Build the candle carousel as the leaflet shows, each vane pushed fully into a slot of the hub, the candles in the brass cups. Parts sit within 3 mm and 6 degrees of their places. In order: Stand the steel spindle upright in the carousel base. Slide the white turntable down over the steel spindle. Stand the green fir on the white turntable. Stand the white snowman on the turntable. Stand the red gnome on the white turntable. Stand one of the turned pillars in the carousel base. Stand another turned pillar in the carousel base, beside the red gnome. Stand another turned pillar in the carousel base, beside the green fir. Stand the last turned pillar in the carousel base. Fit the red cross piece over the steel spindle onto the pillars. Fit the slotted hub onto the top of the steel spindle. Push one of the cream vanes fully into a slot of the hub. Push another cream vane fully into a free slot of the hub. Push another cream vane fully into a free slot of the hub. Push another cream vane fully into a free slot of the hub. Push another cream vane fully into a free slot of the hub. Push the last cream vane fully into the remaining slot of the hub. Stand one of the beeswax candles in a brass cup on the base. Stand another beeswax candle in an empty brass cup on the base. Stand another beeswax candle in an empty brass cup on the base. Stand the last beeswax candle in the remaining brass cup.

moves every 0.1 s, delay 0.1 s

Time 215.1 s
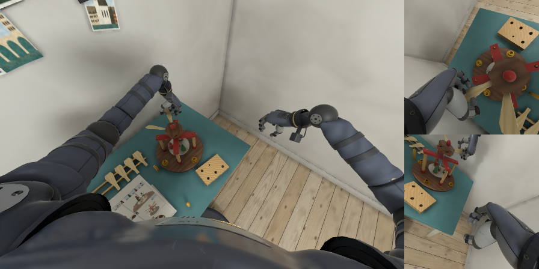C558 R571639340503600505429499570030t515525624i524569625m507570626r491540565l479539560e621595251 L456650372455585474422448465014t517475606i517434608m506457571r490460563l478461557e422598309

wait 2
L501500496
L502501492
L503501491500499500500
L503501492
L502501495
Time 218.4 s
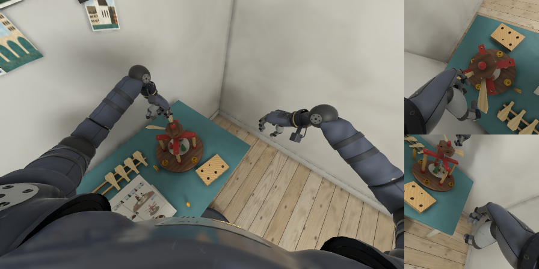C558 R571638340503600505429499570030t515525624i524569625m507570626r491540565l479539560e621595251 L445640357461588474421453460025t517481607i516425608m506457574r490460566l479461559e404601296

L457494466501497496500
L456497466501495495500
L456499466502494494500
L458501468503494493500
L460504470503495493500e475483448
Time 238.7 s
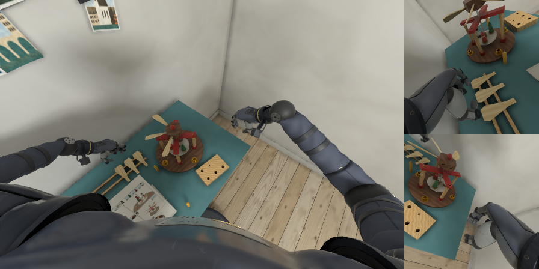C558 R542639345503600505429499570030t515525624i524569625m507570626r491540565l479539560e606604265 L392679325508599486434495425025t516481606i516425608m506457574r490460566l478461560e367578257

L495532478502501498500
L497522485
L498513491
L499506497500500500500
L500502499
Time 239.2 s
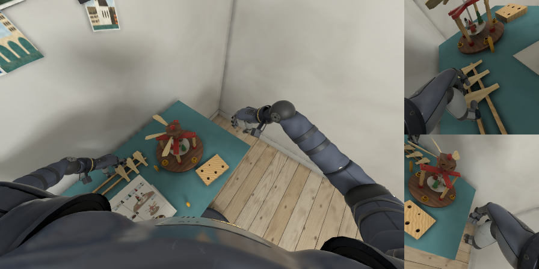C558 R542639345503600505429499570030t515525624i524569625m507570626r491540565l479539560e606604265 L389694315511599489433499426025t516481606i516425608m506457574r490460566l478461560e373590250

hold
hold
L501503500
L501508500
L502513499
L503516498e508513504
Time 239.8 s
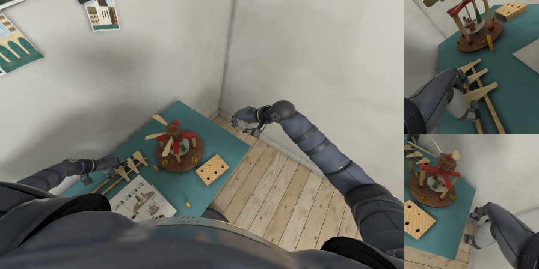C558 R542639345503600505429499570030t515525624i524569625m507570626r491540565l479539560e606604265 L389697314511599489433499426025t516481606i516425608m506457574r490460566l478461560e374592251

L502514498e507511504
L502510499e505508503
L501505500
hold
L500500500
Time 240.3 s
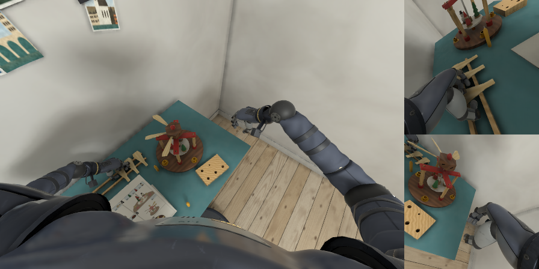C558 R542639345503600505429499570030t515525624i524569625m507570626r491540565l479539560e606604265 L390703314511599489433499426025t516481606i516425608m506457574r490460566l478461560e377597252

Lt500497500i500505499
Lt501496500
Li501505500
Li500505500
Lt500499500i501505500
Lt500497500i501505500
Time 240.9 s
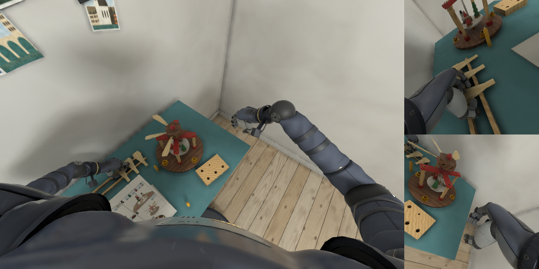C558 R542639345503600505429499570030t515525624i524569625m507570626r491540565l479539560e606604265 L390703314511599489433499426018t517477606i517432608m506457574r490460566l478461560e377597252

Lt500496500i501505500
Lt499500500i500501500
Lt500499500i500501499m500500499r500500499l501500499
Lt500499499m500500498r500500498l501500498
L500500500t500498499i500503499
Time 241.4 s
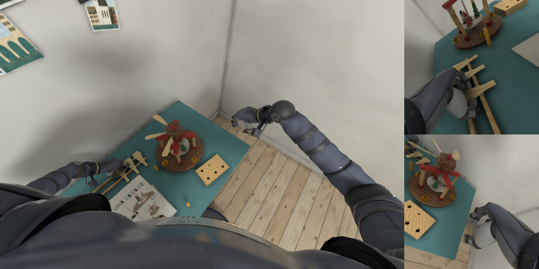C558 R542639345503600505429499570030t515525624i524569625m507570626r491540565l479539560e606604265 L390703314511599489433499426016t517476607i518434608m506457573r490460565l479461559e377597252

L500497500m500500498r499500498l500499498
L500494500
L500490500
L500487500
L500488500
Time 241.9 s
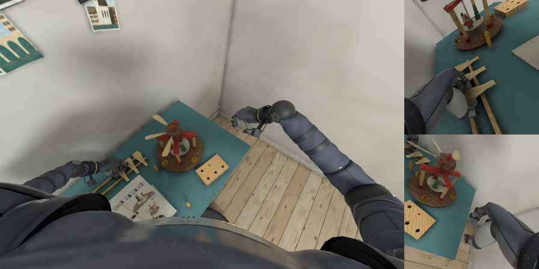C558 R542639345503600505429499570030t515525624i524569625m507570626r491540565l479539560e606604265 L390699314511599489433499426015t517476607i517434608m506457571r490460563l479460557e375595251

L500492500
L500496500
hold
hold
L500496502500502501500
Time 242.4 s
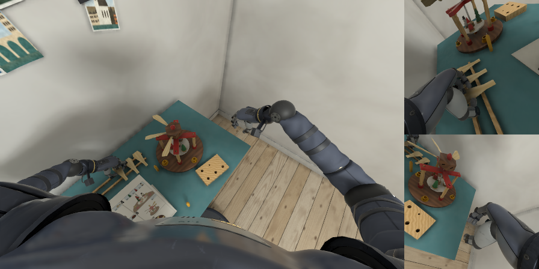C558 R542639345503600505429499570030t515525624i524569625m507570626r491540565l479539560e606604265 L390697314511599489433499426015t517476607i517434608m506457571r490460563l479460557e373592250

L500492505500504502500
L501485511500506504500
L502478516499509505500
L502471521499512507500
L503466524500514509500
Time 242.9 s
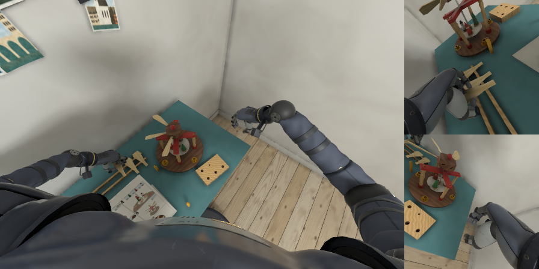C558 R542639345503600505429499570030t515525624i524569625m507570626r491540565l479539560e606604265 L391689319503599487425494435015t517476607i517434608m506457571r490460563l479460557e371587255

L503464525500515509500
L503464525499516509500
L504463526499516510500
L505462527499515510500
L510461527499514509500
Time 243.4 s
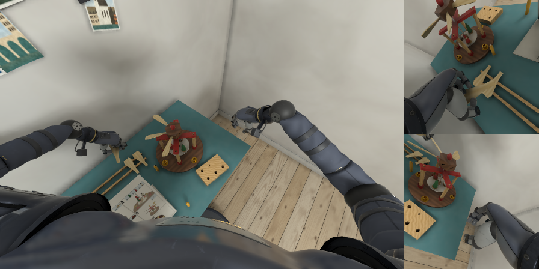C558 R542639345503600505429499570030t515525624i524569625m507570626r491540565l479539560e606604265 L392669333481598489411478459015t517476606i517434608m506457571r490460563l479460557e368576265

L515459527499514508500
L519460526500513508500
L523461526500511507500
L528462525499509506500
L532464523499508505500
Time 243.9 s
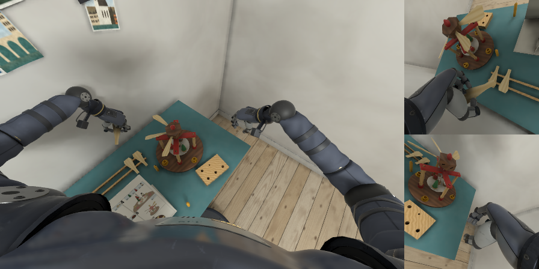C558 R542639345503600505429499570030t515525624i524569625m507570626r491540565l479539560e606604265 L401647348465593495409465481015t517476606i517434608m506457571r490460563l479460557e371577275

L534467521500506503500
L536468520500504502500
L539470518500503502500
L541473518500503502500
L544478519500503502500
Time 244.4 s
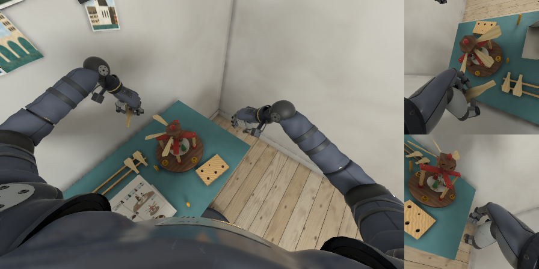C558 R542639345503600505429499570030t515525624i524569625m507570626r491540565l479539560e606604265 L420629359459591498409459489015t517476606i517434608m506457571r490460563l479460557e381581290

L546483519500503502500e531501534
L547491519499504502500
L548499519500504503500
L547510519500505503500
L545519518500506503500
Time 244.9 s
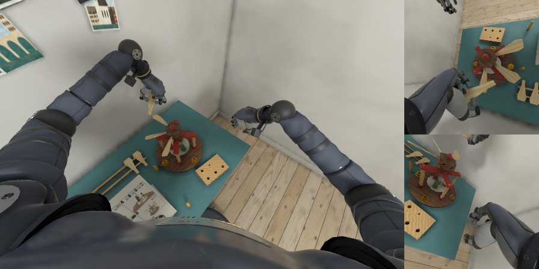C558 R542639345503600505429499570030t515525624i524569625m507570626r491540565l479539560e606604265 L445624370455589500411455496015t517476606i517434608m506457571r490460563l479460557e399582307

L542527516500506503500
L538532514501505503500
L533534511501505503500
L527532509501505503500
L519527502501504502500
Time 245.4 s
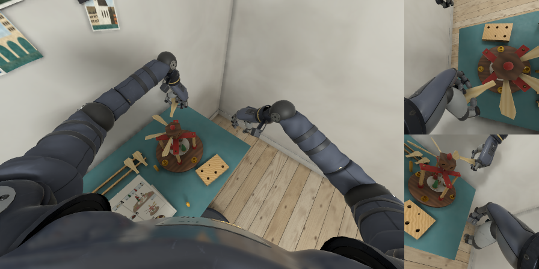C558 R542639345503600505429499570030t515525624i524569625m507570626r491540565l479539560e606604265 L466640378449586505414449505015t517476606i517434608m506457571r490460563l479460557e422586317

L512520495500503501500
L505512490
L500505489
L498502493
hold
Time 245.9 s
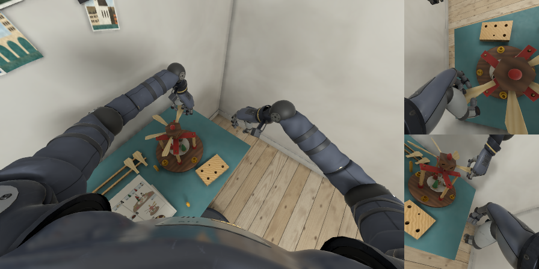C558 R542639345503600505429499570030t515525624i524569625m507570626r491540565l479539560e606604265 L470647375448585507415448508015t517476606i517434608m506457571r490460563l479460557e427590316

L500500500
hold
hold
L500500500499499501500
L500500500497497501500
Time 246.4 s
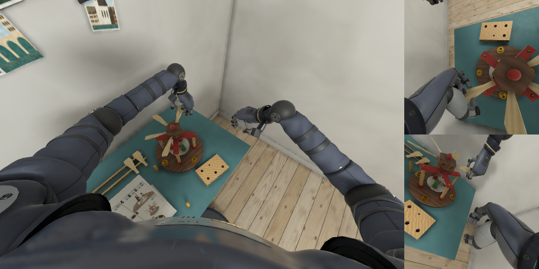C558 R542639345503600505429499570030t515525624i524569625m507570626r491540565l479539560e606604265 L470647375448585506415448508015t517476606i517434608m506457571r490460563l479460557e426590316

L500501499498498501500
hold
L499500497
L499500495
L499501495
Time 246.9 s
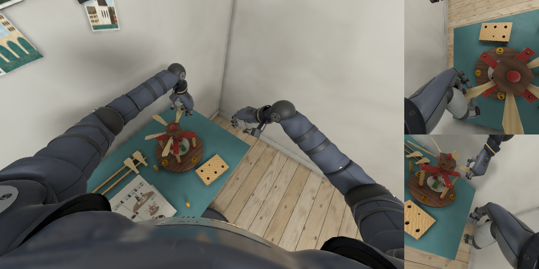C558 R542639345503600505429499570030t515525624i524569625m507570626r491540565l479539560e606604265 L470648374447585503416447507015t517476606i517434608m506457571r490460563l479460557e427590316

L498501496
hold
L500500499
hold
hold
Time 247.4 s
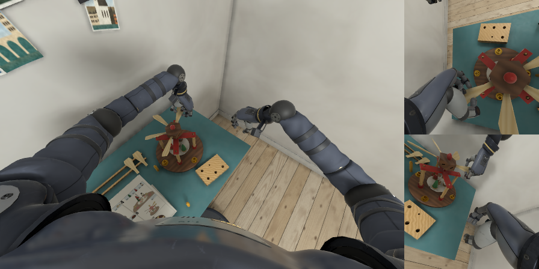C558 R542639345503600505429499570030t515525624i524569625m507570626r491540565l479539560e606604265 L470648373447585503416447507015t517476606i517434608m506457571r490460563l479460557e426591315

hold
hold
L499500497
L498501493499499500500
L498502491
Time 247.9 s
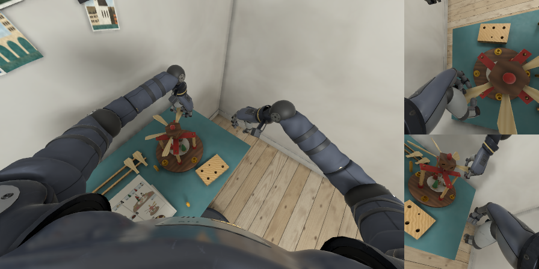C558 R542639345503600505429499570030t515525624i524569625m507570626r491540565l479539560e606604265 L469648372447585503416447507015t517476606i517434608m506457571r490460563l479460557e425591315

L498501491
L499501495499500500500
hold
hold
hold
